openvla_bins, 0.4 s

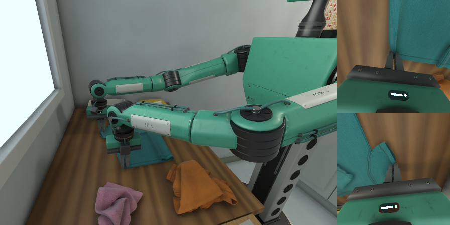R -333 84 804, -8 91 41, -94 7 -34, 2. L -164 191 600, -8 91 41, 94 -7 34, 6. Base. Camera 1227, 8 -91 -41

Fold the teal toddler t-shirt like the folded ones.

131 123 127 129 128 128 0 129 126 128 128 127 130 17 128 128 128
